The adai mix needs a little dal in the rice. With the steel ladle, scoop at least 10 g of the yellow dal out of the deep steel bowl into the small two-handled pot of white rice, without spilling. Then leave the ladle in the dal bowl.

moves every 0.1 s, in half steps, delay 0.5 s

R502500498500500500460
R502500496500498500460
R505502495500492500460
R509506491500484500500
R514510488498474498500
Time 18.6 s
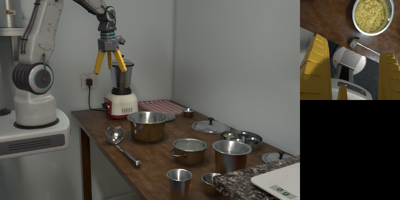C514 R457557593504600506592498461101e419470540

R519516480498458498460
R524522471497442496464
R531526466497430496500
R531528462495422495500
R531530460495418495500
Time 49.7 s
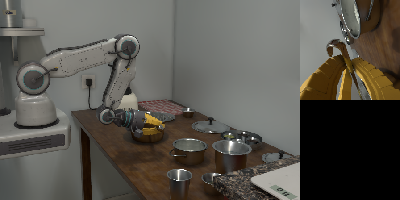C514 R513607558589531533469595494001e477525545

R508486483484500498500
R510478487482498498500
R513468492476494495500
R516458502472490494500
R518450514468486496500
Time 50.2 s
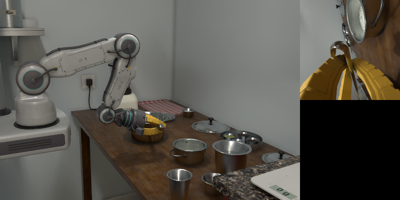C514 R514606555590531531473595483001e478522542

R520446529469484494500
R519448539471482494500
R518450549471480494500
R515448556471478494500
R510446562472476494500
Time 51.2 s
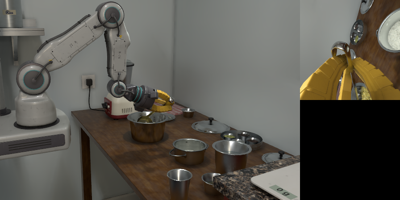C514 R523583566586537535495575434001e460493541

R491424557484482498500
R490428549488484498500
R493440537492488499500
R495456524496492499500
R496476512498496500500
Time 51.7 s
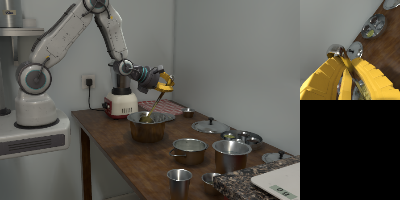C514 R523566585579542545516556419001e445481542

R499492504
hold
hold
hold
R500500498500500502500
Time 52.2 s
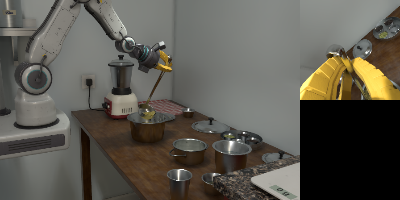C514 R521551595575545549526548416001e437476540

hold
R508496485502504502500
R520492466502508502500
R533490444500512500500
R546488423500516500500
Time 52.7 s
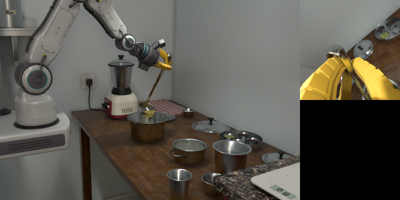C514 R521550596574545549527547416001e437476540

R551490414500520500500
R554492412500520500500
R556496412500520502500
R557498415500520502500
R558508413502520502500
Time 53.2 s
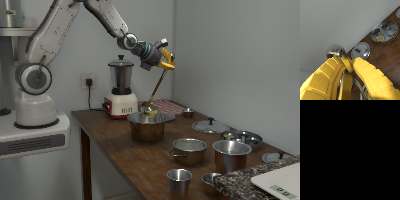C514 R527549587578545544520548414001e438475536

R558516411504522502500
R558526411508522503500
R556534410510524503500
R548538411512524504500
R541540415513524506500
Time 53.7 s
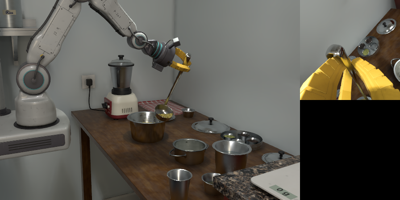C514 R542548565584546529504548412001e444477530

R526534427518522504500
R510526439520522503500
R497522447520520503500
R490522452520520501500
R486524454522520501500
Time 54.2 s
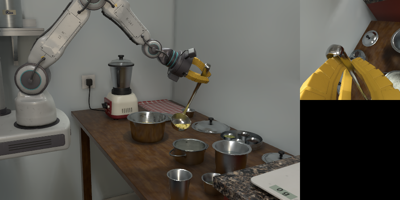C514 R556555543587547515486554417001e453483525

R483526458522520501500
R481526457522520499500
R479528461522518499500
R477528463522518499500
R476530465522518499500
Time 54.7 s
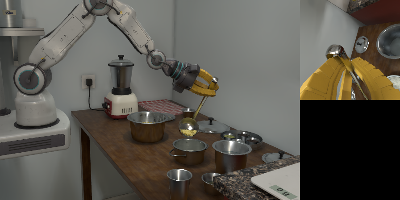C514 R559563527588547506469567433001e459487520

R474532466524518499500
R474532468525518497500
R472534470523518497500
R472536470523518497500
R471536474525518497500
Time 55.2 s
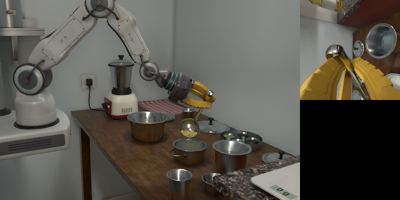C514 R553572515589545499459581457001e461489515

R471538476525516497500
R473538478525516495500
R474540483525516495500
R474542484525516495500
R474542486525514495500
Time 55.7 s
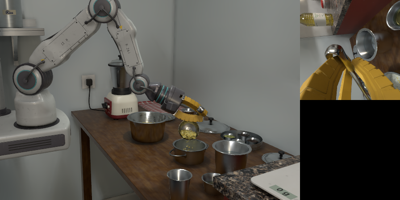C514 R545581506590543494456588484001e466494511

R473542490525514495500
R473544492525514493500
R472544494525514493500
R474544495525512493500
R476542497525512493500
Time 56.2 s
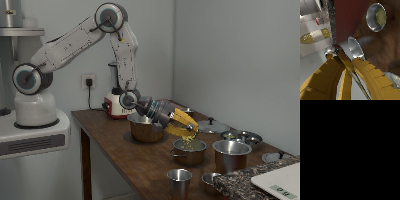C514 R538591501590541490459591509001e470501508

R480536499521510495500
R488522500513506496500
hold
R500500502502500500500
hold
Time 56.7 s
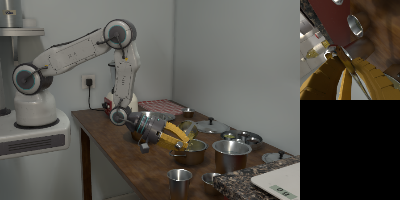C514 R530605498591539487469587537001e479516505

hold
hold
hold
hold
hold
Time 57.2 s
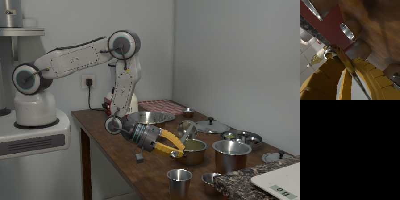C514 R528609497592537486472585545001e480520504

R501478508499496504500
R500456516495494509500
R500432528492488517500
R503418543489484521500
R501422557489480523500
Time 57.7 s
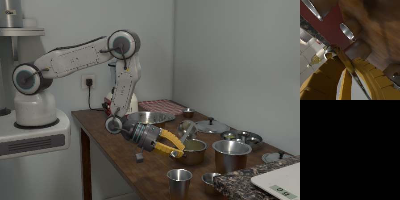C514 R528609497592538486472585545001e480520504

R499436570489476523500
R496454580489474521500
R495470588492472517500
R494480594494472515500
R491484598494472513500
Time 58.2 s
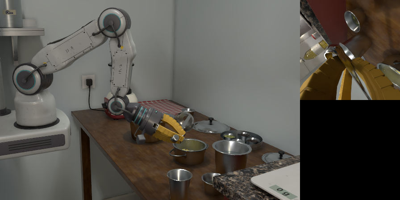C514 R528593504587549492456583534001e466495511

R491488602497474510500
R491494602497474508500
R490506595499478504500
R489518585502482502500
R490534575504484501500
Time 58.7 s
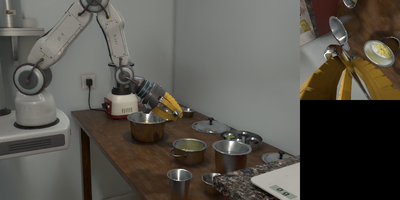C514 R526583526577563506437576511001e453483521

R491546569504486501500
R490556561504488501500
R489558553504490501500
R489552535
R492540517502496500500
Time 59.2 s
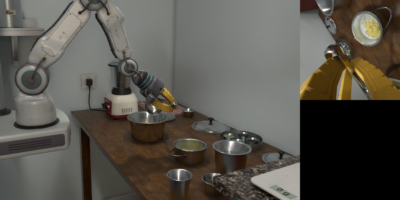C514 R524585550571567520432573495001e454485532

R493532507
R494526501
R494524499500498502500
R492522497498498500500
R493522493498498500500
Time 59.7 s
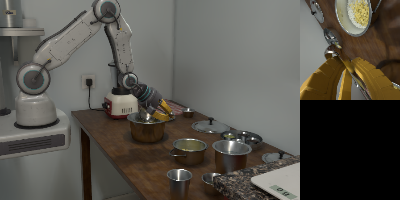C514 R522600562570567526433574491001e463496540

R495522491496498499500
R495520489496496499500
R495516491496498498500
R497510494
hold
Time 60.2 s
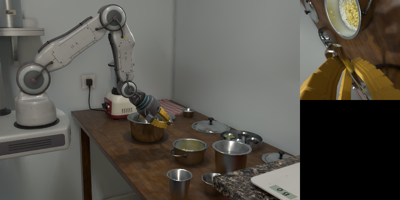C514 R520606562569567527433574489001e466500541

hold
hold
hold
hold
R500498498
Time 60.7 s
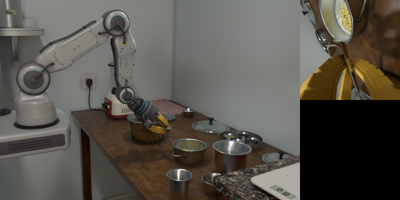C514 R519611560570567526434574486001e469504541

hold
hold
hold
hold
hold
hold
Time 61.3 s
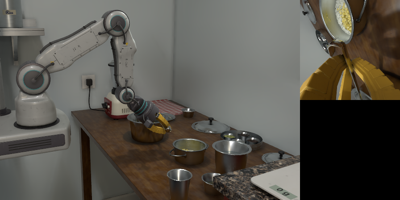C514 R519611560570567526434574486001e468504541

R500500498500500500510
R500500500500500500520
R495502507500498500500
R490502515500496500500
R486500516500494500500
R484494516500494500500
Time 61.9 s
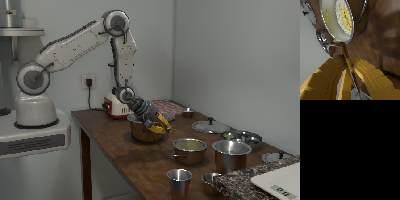C514 R519611560570567526434574486001e468504541

R481484510
R474474501500498500500
R467466492
R463462487
R464456485
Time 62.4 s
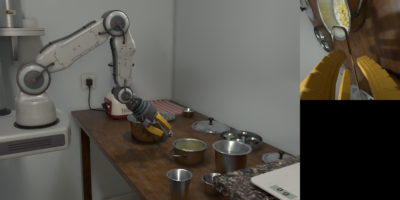C514 R516611563569567528435574483028e468504543

R468450486500500502540
R475438489497500508540
R481428491494500515540
R489424494491500519540
R494426497491500519540
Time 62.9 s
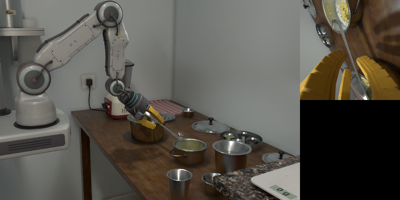C514 R507601562568567529435574482028e460494542

R498442498492500517540
R498462498494500515540
R500482500497500510535
R502494500
hold
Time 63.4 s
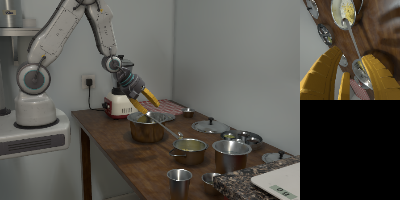C514 R502582560559576525426564478057e440475533

hold
hold
hold
hold
R502502498
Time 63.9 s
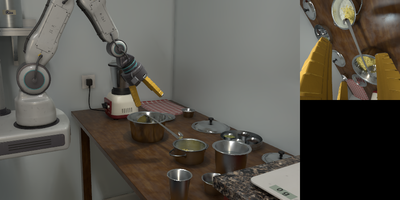C514 R502576560554581523422558476098e434472530

hold
hold
hold
hold
hold
hold
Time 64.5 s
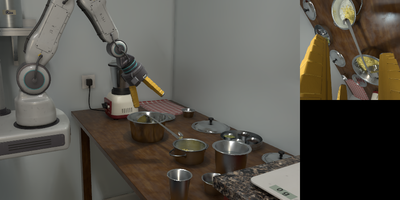C514 R502576560554581523422558476100e434472530

hold
hold
hold
hold
hold
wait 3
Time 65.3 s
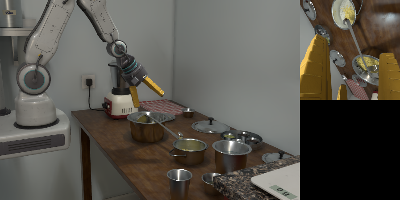C514 R502576560554581523422558476100e435472530

hold
hold
hold
hold
hold
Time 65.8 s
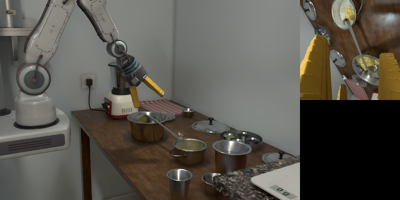C514 R502576560554581523422558476100e435472530

done
